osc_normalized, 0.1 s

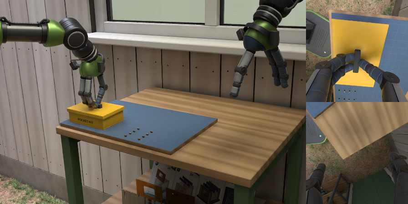R 644 -187 990, 0 0 -100, 100 0 0, 126, tips 0 -75 146, 12 74 147, -12 74 147. L 396 266 876, 0 0 -100, 90 44 0, 6, tips 0 11 145, 12 -12 146, -12 -12 146. Base. Camera 9 -823 1237, 46 84 -31, 87 -49 -4

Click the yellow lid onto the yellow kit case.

[0.000, 0.000, 0.000, 0.000, 0.000, 0.000, -1.00, 0.000, 0.000, 0.000, 0.000, 0.000, 0.000, 0.000, 0.000, 0.000, 0.001, 0.000, -0.005, 0.000, 0.000, 0.000, 1.00, 0.000, 0.000, 0.000, 0.000, 0.000, 0.000, 0.000, 0.000, 0.000, 0.000, 0.000, 0.000]
